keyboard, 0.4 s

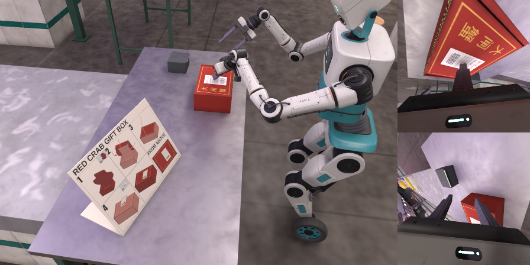R 148 808 1552, -73 67 -10, 62 61 -49, 70. L 85 860 1332, -35 76 54, -84 0 -54, 0. Base. Camera 981, 0 69 73, 100 0 0

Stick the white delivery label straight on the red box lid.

L> d32 f1 s4
